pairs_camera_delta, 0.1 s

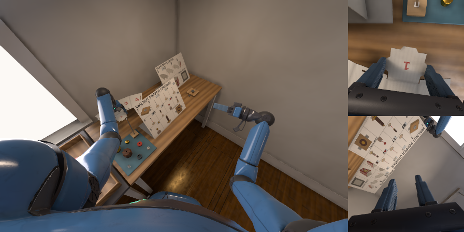R 239 -55 648, -82 -32 47, -51 6 -86, 40. L -405 -3 879, 10 59 80, -74 59 -33, 83. Base. Camera 806, 0 -63 -77

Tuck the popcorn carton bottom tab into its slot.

R: position x=+15 y=-19 z=-16 rotation rx=+6.5 ry=-5.5 rz=+1.9 | L: position x=+21 y=-37 z=-17 rotation rx=+4.5 ry=+0.0 rz=+0.0 grip=-9 | base forward=+0 left=+0 turn_left=+0.0
